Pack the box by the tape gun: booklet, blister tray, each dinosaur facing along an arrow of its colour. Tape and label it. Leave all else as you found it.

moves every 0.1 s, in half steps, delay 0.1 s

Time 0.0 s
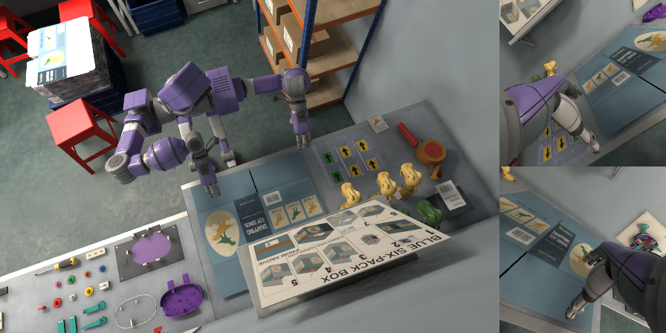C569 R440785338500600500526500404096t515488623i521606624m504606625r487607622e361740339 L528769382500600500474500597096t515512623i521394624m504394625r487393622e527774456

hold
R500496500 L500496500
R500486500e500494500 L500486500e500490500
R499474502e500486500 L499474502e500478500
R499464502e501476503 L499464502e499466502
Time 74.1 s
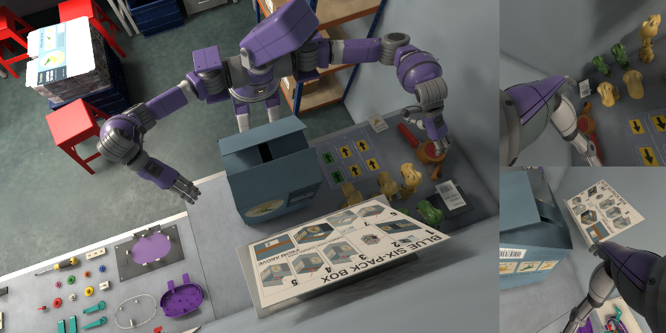C569 R426707311506599485587487453096t515464606i521630607m504630608r487631604e384713376 L637742362505597525436484575096t515536606i521370607m504370608r487369604e616716439

R473528482496508502500 L555590518522472481500e501510481
R478522486497506501500 L543572514517478485500
R483516489499504502500 L531548511512486489500
R492510494 L518528505509492494500
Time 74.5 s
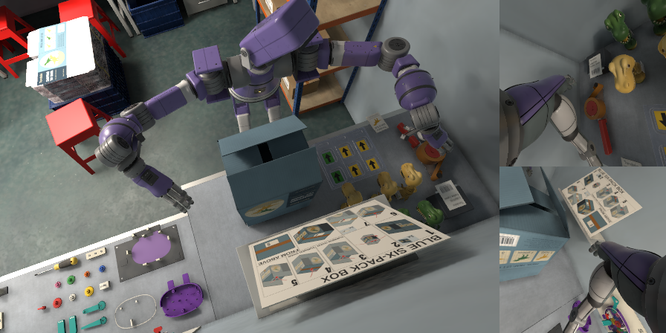C569 R420713307504598483585487449096t515464606i521630607m504630608r487631604e382716378 L649760367511590542420483557096t515536606i521370607m504370608r487369604e616719435

hold
R500500500
hold
hold
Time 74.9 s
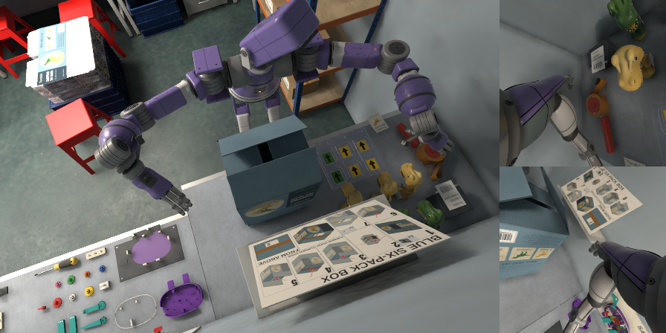C569 R419714306503598483585488448096t515464606i521630607m504630608r487631604e382716379 L651764367511588546418483554096t515536606i521370607m504370608r487369604e616720433

hold
hold
R499500502
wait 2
R502500501 L502502501498500499500i500501501
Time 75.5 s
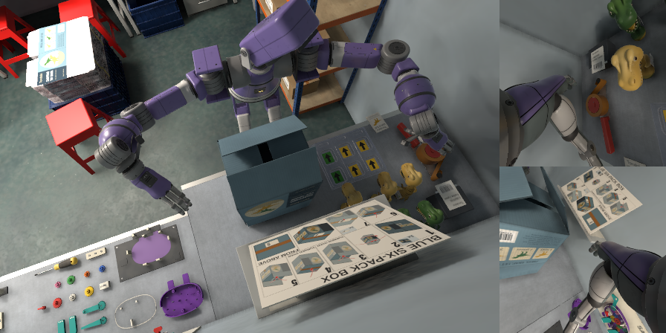C569 R419714306504598483585488448096t515464606i521630607m504630608r487631604e382716379 L651764367511588546418483554096t515536606i521370607m504370608r487369604e616720433

L512508503494496498500t500494506i500507506m500506506r500506505
R500500500 L524518507490490501500t500488510i500512510m500512510r500512510
L541534511483484501500t500491507i500504502m500502501r500506505
L556546513476478501500t500502499i500502502m500502501r500500501
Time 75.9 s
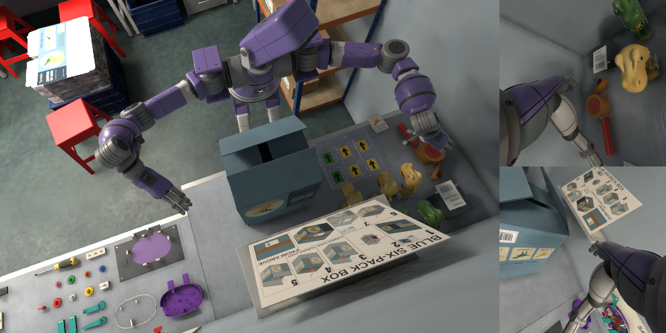C569 R419714306504598483585488448096t515464606i521630607m504630608r487631604e382716379 L654766368510590542416485552096t515531612i521376613m504375614r487375609e616720435

L570562521471472500500t500501499i500503502m500504503r500502502
L575572521468468498500m500505504r500504503
L577578522468468498500t500497502m500504504
L573576520469470499500t500497502m500502501
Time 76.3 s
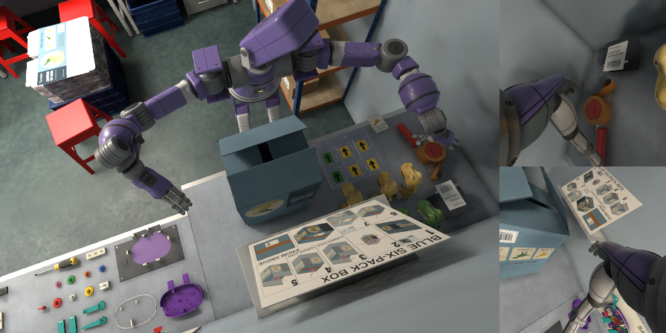C569 R419714306504598483585488448096t515464606i521630607m504630608r487631604e382716379 L668779371503597524407494535096t515529613i521381616m504380617r487379613e617724439

L567572518473472501500
L557562516476476501500t500497502i500501501
L541544511482484498500t500489504i500508503m500504501
L528530509489490498500t500499500i500501500m500499500
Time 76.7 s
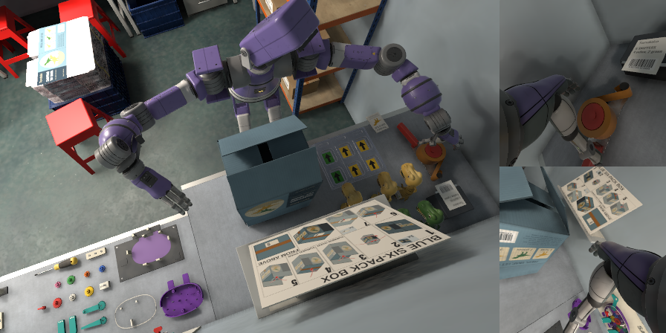C569 R419714306504598483585488448096t515464606i521630607m504630608r487631604e382716379 L682794374499600505401499516096t515525615i521382617m504382618r487381614e617729437

L512514503496494499500i500498499m500499500
Lt500505498
hold
hold
